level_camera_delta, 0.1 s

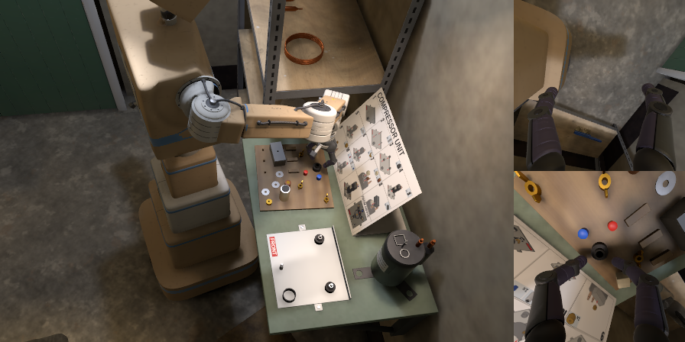R 275 1323 913, 0 100 0, -79 0 61, 37, tips 0 -27 146, 0 27 147. L -425 1562 1298, -16 99 4, -65 -14 75, 126, tips 0 75 146, 0 -74 147. Base. Camera 2181, 3 84 55, 100 -4 0

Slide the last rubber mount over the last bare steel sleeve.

R499514498501500500500t500500500i500500500 L500500500 B500500500
